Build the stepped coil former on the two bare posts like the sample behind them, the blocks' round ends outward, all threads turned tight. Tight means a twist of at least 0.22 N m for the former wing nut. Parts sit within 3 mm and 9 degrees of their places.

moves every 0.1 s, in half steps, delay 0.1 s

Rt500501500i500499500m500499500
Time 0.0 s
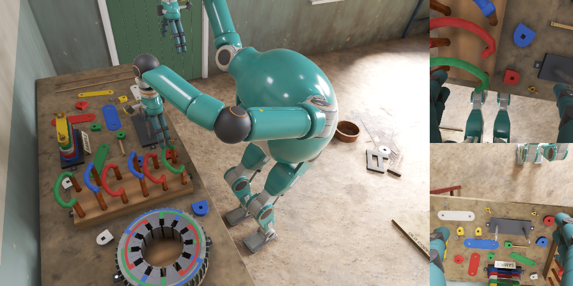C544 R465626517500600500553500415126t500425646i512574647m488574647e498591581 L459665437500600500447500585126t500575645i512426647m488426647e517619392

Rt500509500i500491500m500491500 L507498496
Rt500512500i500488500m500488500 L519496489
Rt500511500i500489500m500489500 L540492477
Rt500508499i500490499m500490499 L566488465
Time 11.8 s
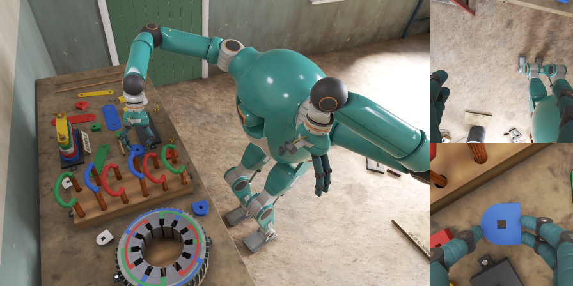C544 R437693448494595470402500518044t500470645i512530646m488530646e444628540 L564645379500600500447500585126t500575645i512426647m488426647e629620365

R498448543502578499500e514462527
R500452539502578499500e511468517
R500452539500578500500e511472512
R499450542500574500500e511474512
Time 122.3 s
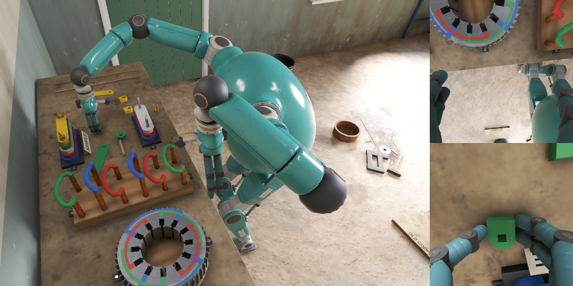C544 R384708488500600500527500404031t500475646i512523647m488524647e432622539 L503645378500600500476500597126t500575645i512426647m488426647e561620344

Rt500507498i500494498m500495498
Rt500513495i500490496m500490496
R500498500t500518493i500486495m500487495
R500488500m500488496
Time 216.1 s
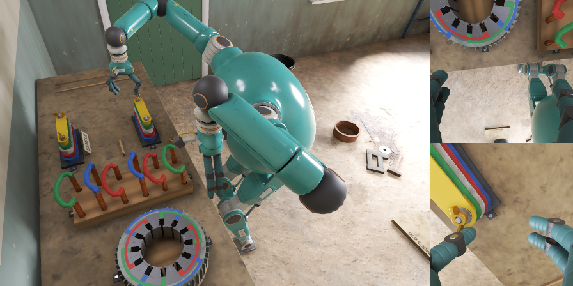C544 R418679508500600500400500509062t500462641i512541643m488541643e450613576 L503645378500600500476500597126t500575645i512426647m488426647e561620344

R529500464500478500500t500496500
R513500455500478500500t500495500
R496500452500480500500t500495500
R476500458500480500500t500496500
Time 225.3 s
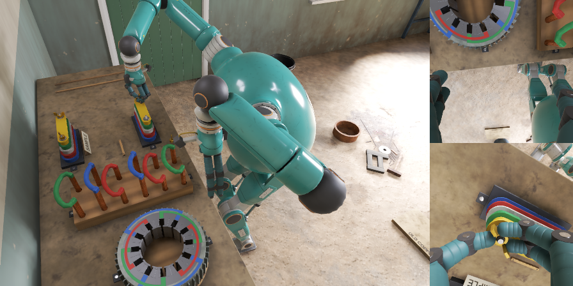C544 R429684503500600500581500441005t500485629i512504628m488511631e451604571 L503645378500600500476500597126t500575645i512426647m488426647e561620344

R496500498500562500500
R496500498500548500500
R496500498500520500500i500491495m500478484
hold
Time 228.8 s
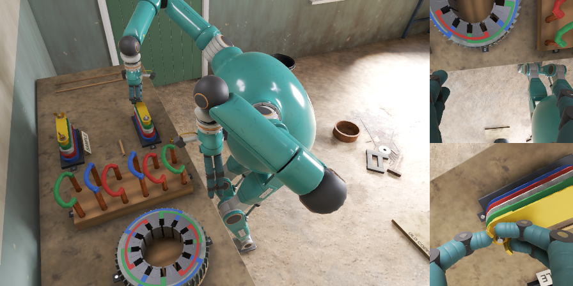C544 R429683502500600500502500400013t500480630i512503627m488518633e451603570 L503645378500600500476500597126t500575645i512426647m488426647e561620344

R497474499t500496500i500526502
R507458496500496500500t500501500i500509501m500501499
R517452489500490500500i500500501m500498500
R534462472500470500500i500496501m500497501
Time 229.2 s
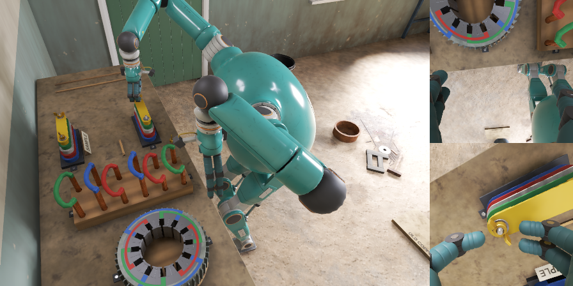C544 R430677501500600500504500400036t500474629i512528630m488526630e453601571 L503645378500600500476500597126t500575645i512426647m488426647e561620344

R553480457500448500500e497478471
R562492448500432500500i500498500
R561496451500424500500m500499500
R557498456502420499500
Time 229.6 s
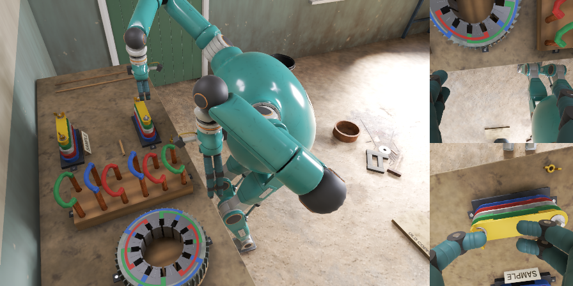C544 R441673492499600500543500410032t500475629i512524631m488524631e451597564 L503645378500600500476500597126t500575645i512426647m488426647e561620344

R553500457502420499500e476506461
R551500458500420500500
R550502459499418498500
R549504462499420498500
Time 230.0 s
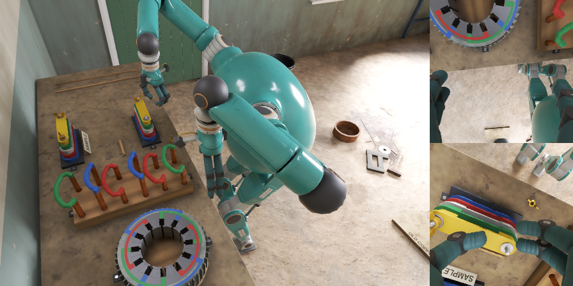C544 R452673483499600500587501450032t500475629i512524631m488524631e447598555 L503645378500600500476500597126t500575645i512426647m488426647e561620344

R547512463500418500500
R541526465500418500500
R535540469500420500500e478518450
R524556479500420500500e476528458
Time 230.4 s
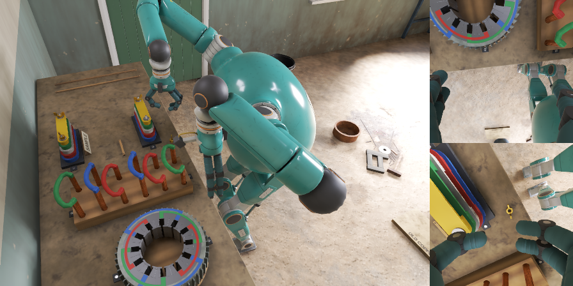C544 R462677475500600500600500509032t500475629i512524631m488524631e442601543 L503645378500600500476500597126t500575645i512426647m488426647e561620344

R514568488500420500500e473540468
R507578496499426498500e472552473
R501576497500436500500e474550479
R500560500500454500500e483536485
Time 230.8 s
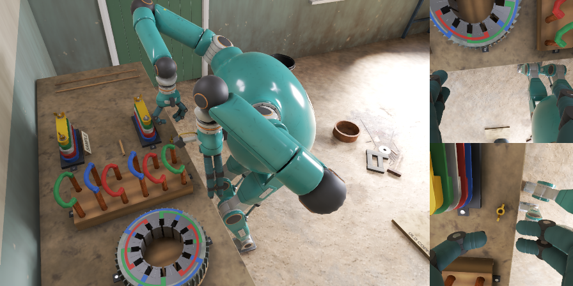C544 R465692472500600500579500561032t500475629i512524631m488524631e436610537 L503645378500600500476500597126t500575645i512426647m488426647e561620344

R500536500500474500500e490522492
R498516501500490500500
hold
hold
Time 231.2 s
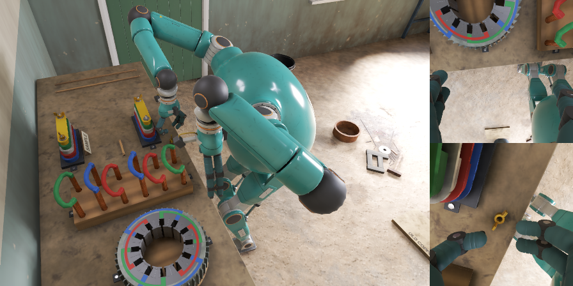C544 R465699472500600500567500574032t500475629i512524631m488524631e435614536 L503645378500600500476500597126t500575645i512426647m488426647e561620344

hold
hold
R502510499
R502522499
R501536497500498500500
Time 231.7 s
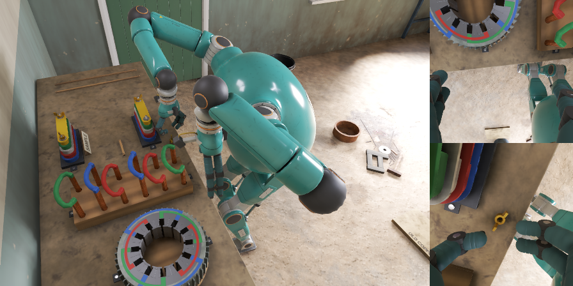C544 R465700472500600500567500574032t500475629i512524631m488524631e434615535 L503645378500600500476500597126t500575645i512426647m488426647e561620344

R501546497
R502546499
R502538499
R500530500
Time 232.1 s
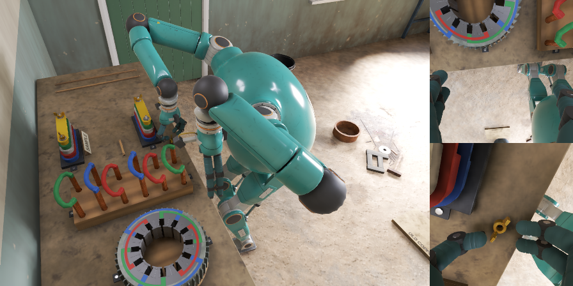C544 R465709472500600500567500575032t500475629i512524631m488524631e432621532 L503645378500600500476500597126t500575645i512426647m488426647e561620344

R500524500
hold
R500504500
hold
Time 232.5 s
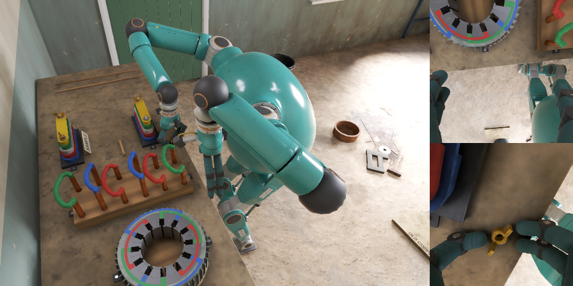C544 R465713472500600500567500575032t500475629i512524631m488523631e432623531 L503645378500600500476500597126t500575645i512426647m488426647e561620344

hold
Rt500504500i500495500m500495500
R500502500
Rt500504500i500495500m500495500
Rt500503500i500495500m500495500
Rt500503500i500495500m500495500
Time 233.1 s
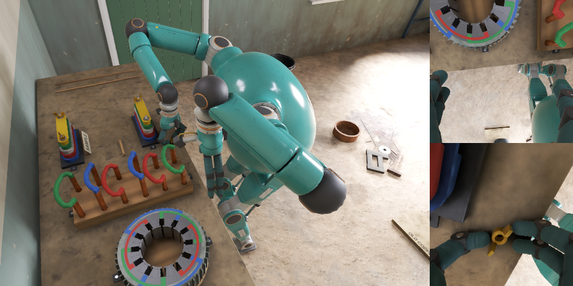C544 R465713472500600500567500575023t500479629i512519630m488519630e432624531 L503645378500600500476500597126t500575645i512426647m488426647e561620344

Rt500503500i500495500m500495500
Rt500503500i500495500m500495500
Rt500504500i500495500m500495500
Rt500504500i500495500m500495500
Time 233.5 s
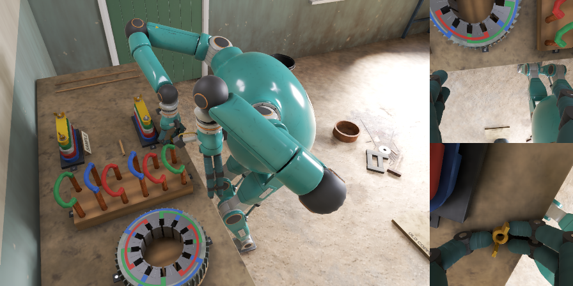C544 R465713472500600500567500575014t500482629i512513630m488513630e432624531 L503645378500600500476500597126t500575645i512426647m488426647e561620344

Rt500499500i500500501m500495500
Ri500501500m500495500
Rm500495500
Rt500503499i500499499m500500499
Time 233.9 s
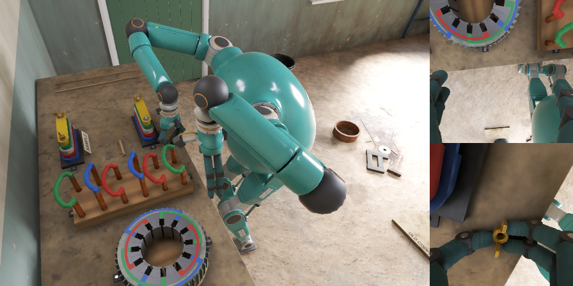C544 R465713472500600500567500575011t500482630i512512631m488507631e432624531 L503645378500600500476500597126t500575645i512426647m488426647e561620344

Rt500505498i500497499m500500499
Rt500506498i500496499m500500499
Rt500504499
Ri500495499m500498499
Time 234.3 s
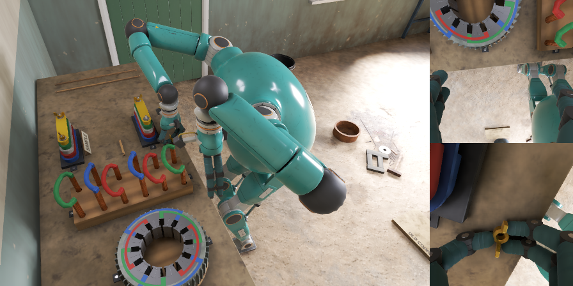C544 R465713472500600500567500575008t500485629i512512631m488507630e432624531 L503645378500600500476500597126t500575645i512426647m488426647e561620344

Rt500504499i500495498m500497499
Rt500504498
R500500500t500505498i500494498
R500490500i500493497m500497499
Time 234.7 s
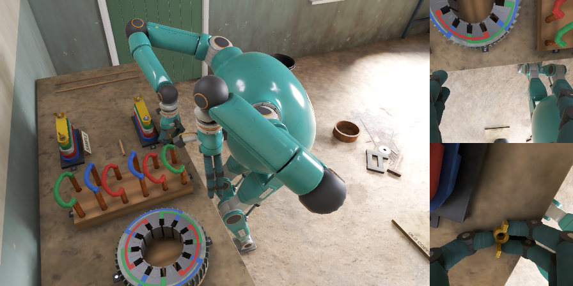C544 R465713472500600500567500575007t500485629i512512631m488506630e432623531 L503645378500600500476500597126t500575645i512426647m488426647e561620344

R500476500e507478503
R498462501500496500500
R498454501500486500500
R496448501500460500500
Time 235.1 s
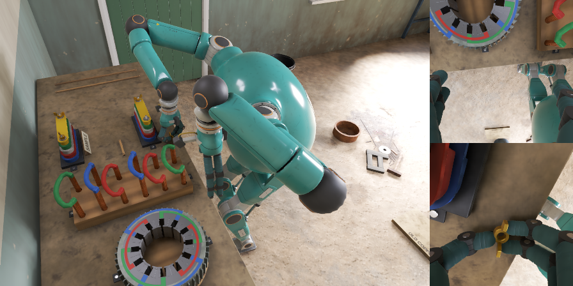C544 R465707472500600500565500576007t500485629i512512631m488506630e433618533 L503645378500600500476500597126t500575645i512426647m488426647e561620344

R491444501500434500500
R489446502500418500500e511476524
R492450503502412499500e509480520
R492456503502412499500e507488517
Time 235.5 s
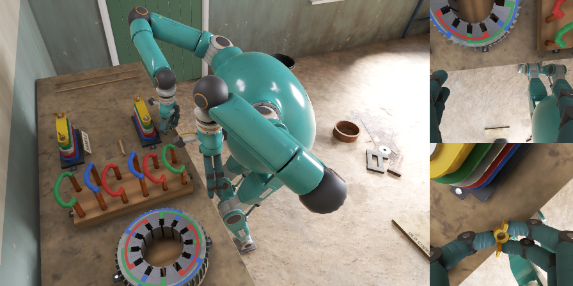C544 R463696472500600500520500598007t500485629i512512631m488506630e435613538 L503645378500600500476500597126t500575645i512426647m488426647e561620344

R492458503500414500500e505492518
R494462502500414500500e502496518
R491462501500412500500e503498515
R489464502502412499500e502500513
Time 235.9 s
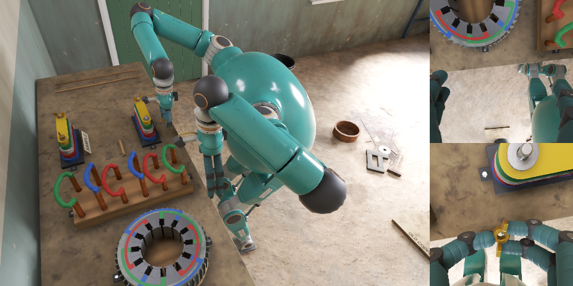C544 R462687473500600500457500590007t500485629i512512631m488506630e436612542 L503645378500600500476500597126t500575645i512426647m488426647e561620344

R489466502502412499500e502498513
R486468505500412500500
R480470506500414500500
R471474507500412500500
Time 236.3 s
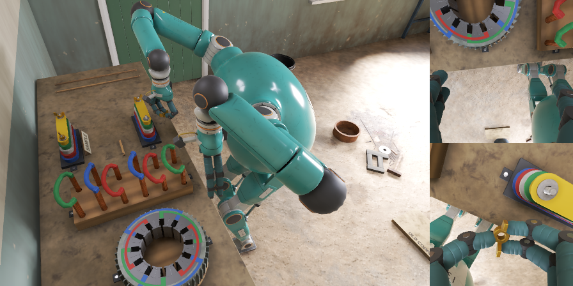C544 R459679474500600500411500546007t500485629i512512631m488506630e436613545 L503645378500600500476500597126t500575645i512426647m488426647e561620344

R467480508500412500500e500512517
R463488510500414500500e500514517
R459496511500412500500i500492495m500499499e497520521
R453506513500412500500e496526519
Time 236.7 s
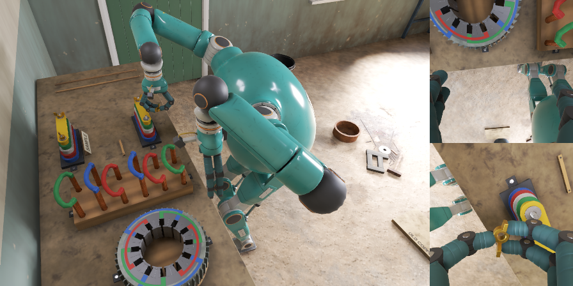C544 R452676476501600500401500484007t500485629i512512631m488506630e436617550 L503645378500600500476500597126t500575645i512426647m488426647e561620344

R451512514501416502500e495528518
R458512509501434502500e496522512
R467510508500454500500
R482506505500476500500
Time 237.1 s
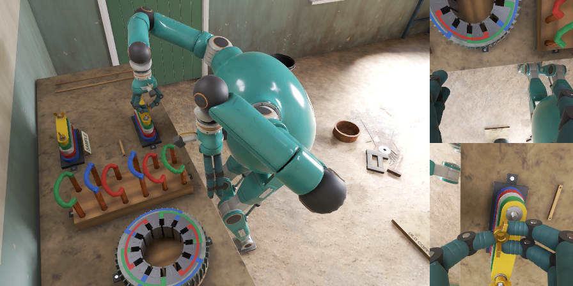C544 R442678478500600500424500435007t500485629i512512631m488506630e435622553 L503645378500600500476500597126t500575645i512426647m488426647e561620344

hold
hold
hold
hold
R502502489496500501500
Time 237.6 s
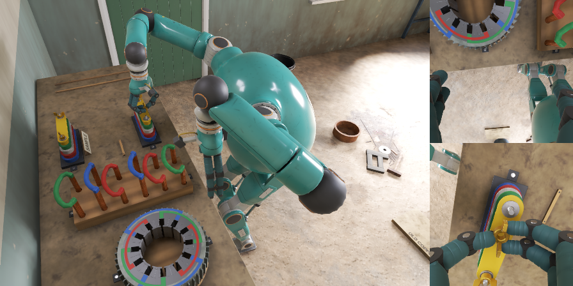C544 R441678479500600500429500430007t500485629i512512631m488506630e435622553 L503645378500600500476500597126t500575645i512426647m488426647e561620344

R504502478490500500500
R505504472487500499500
R505504475486500500500
R504508485
